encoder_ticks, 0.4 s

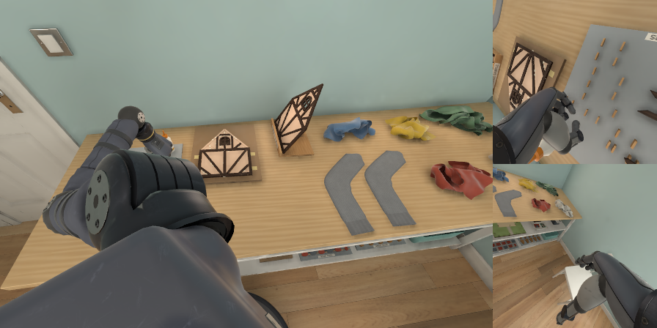R joints 70 122 -48 121 109 -68 6, 325 -486 409, 0 0 -100, 100 0 0, 96, tips 15 -12 123, 21 106 124, 4 106 125, -13 107 122, -28 104 102. L joints -43 37 65 87 63 -87 -105, 111 701 49, -17 50 -85, -56 66 50, 5, tips 17 -33 106, 18 -62 108, 6 -43 74, -10 -40 66, -21 -39 60. Torso joints 747. Base. Head 55 50. Camera 95 63 654, 37 52 -77, 82 -58 0
2845,3433,1502,3422,3283,1269,2118,96,15,-12,123,21,106,124,4,106,125,-13,107,122,-28,104,102,1560,2470,2785,3041,2762,1056,858,5,17,-33,106,18,-62,108,6,-43,74,-10,-40,66,-21,-39,60,747,0,0,2048,2671,2617

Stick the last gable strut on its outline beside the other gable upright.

2845,3433,1502,3422,3282,1269,2118,96,15,-12,123,21,106,124,4,106,125,-13,107,122,-28,104,102,1559,2468,2786,3045,2762,1056,859,5,17,-32,106,18,-61,107,6,-43,74,-10,-40,66,-21,-39,60,747,0,0,2149,2670,2617
